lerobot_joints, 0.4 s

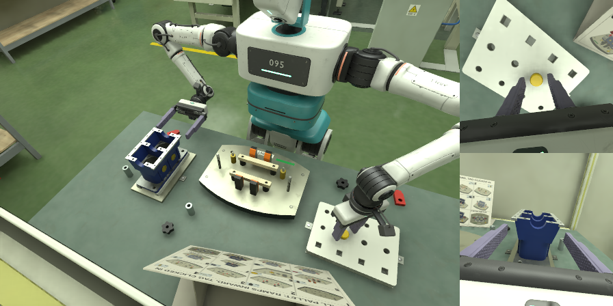R joints 13 91 -93 135 -87 -80 -44, 346 -334 131, 100 9 0, 9 -100 0, 128. L joints 104 70 -119 112 -91 74 -89, 399 354 47, 0 0 -100, 77 -64 0, 50. Torso joints 347. Base. Camera 818 277 796, -53 -39 -75, -51 85 -8
{"right_j1.pos": 12.7, "right_j2.pos": 91.4, "right_j3.pos": -93.4, "right_j4.pos": 135.3, "right_j5.pos": -87.5, "right_j6.pos": -79.6, "right_j7.pos": -43.6, "right_grip.pos": 100, "left_j1.pos": 104.2, "left_j2.pos": 70.5, "left_j3.pos": -119.3, "left_j4.pos": 112.2, "left_j5.pos": -91.3, "left_j6.pos": 73.5, "left_j7.pos": -88.8, "left_grip.pos": 39, "t1.pos": 346.8, "forward.pos": 0.0, "left.pos": 0.0, "turn_left.pos": 0.0}

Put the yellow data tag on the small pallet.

{"right_j1.pos": 12.7, "right_j2.pos": 91.4, "right_j3.pos": -93.4, "right_j4.pos": 135.3, "right_j5.pos": -87.5, "right_j6.pos": -79.6, "right_j7.pos": -43.6, "right_grip.pos": 100, "left_j1.pos": 103.1, "left_j2.pos": 70.0, "left_j3.pos": -119.6, "left_j4.pos": 112.0, "left_j5.pos": -92.3, "left_j6.pos": 72.3, "left_j7.pos": -88.3, "left_grip.pos": 8, "t1.pos": 346.9, "forward.pos": 0.0, "left.pos": 0.0, "turn_left.pos": 0.0}
